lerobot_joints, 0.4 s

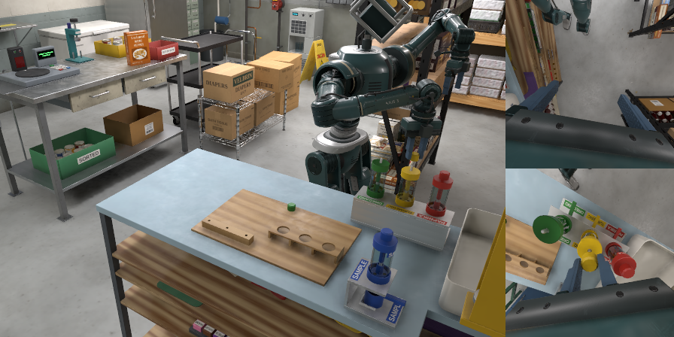R joints 90 60 -74 102 93 -106 78, 447 -310 280, 1 -1 -100, 58 81 0, 29. L joints -15 124 40 129 -51 85 -126, 304 246 351, 0 0 -100, -1 100 0, 110. Torso joints 484. Base. Camera 963 -1516 861, -64 61 -47, 69 73 1
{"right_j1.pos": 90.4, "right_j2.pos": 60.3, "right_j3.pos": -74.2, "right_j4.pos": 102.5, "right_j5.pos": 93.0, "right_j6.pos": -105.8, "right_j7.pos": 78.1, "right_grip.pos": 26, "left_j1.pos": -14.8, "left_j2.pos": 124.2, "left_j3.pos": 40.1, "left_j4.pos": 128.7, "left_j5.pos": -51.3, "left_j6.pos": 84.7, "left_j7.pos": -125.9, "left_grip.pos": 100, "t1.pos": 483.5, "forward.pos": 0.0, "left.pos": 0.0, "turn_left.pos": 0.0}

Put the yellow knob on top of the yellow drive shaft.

{"right_j1.pos": 87.4, "right_j2.pos": 61.4, "right_j3.pos": -74.9, "right_j4.pos": 104.1, "right_j5.pos": 91.2, "right_j6.pos": -102.3, "right_j7.pos": 78.1, "right_grip.pos": 1, "left_j1.pos": -14.8, "left_j2.pos": 124.2, "left_j3.pos": 40.1, "left_j4.pos": 128.7, "left_j5.pos": -51.3, "left_j6.pos": 84.7, "left_j7.pos": -126.0, "left_grip.pos": 100, "t1.pos": 483.6, "forward.pos": 0.0, "left.pos": 0.1, "turn_left.pos": 0.0}
